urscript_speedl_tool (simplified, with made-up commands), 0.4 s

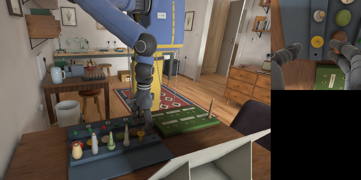R 43 422 639, 1 100 2, -38 -1 93, 63, tips 0 -44 176, 15 42 179, -15 41 179. Base. Camera 1293, 1 36 93, 100 -3 0

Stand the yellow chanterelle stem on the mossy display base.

speedl(in_tool([0.009, -0.001, 0.024, 0.00, 0.00, 0.00]), a=5)
rq_move(150)
set_thumb([0.000, 0.000, 0.000])
set_index([0.000, 0.000, 0.000])
set_middle([0.000, 0.000, 0.000])
set_base([0.000, 0.000, 0.000])
